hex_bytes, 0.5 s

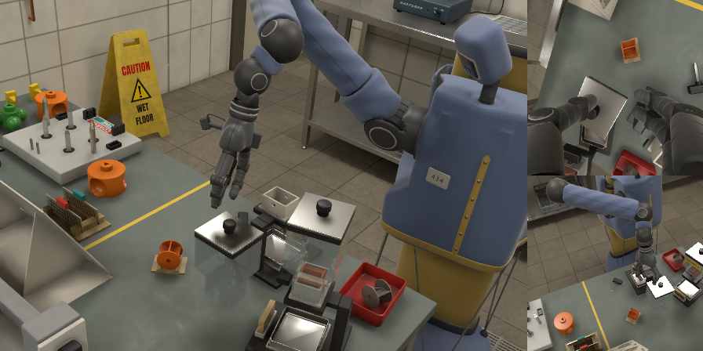R -31 736 1087, -18 96 -21, 27 25 93, 55, tips 0 -39 176, 15 38 178, -15 38 178. Base. Camera 975, 4 53 85, 100 -8 0

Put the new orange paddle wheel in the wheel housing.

C11866C1B5BC6B958DA42800800800800800800800800800800800800
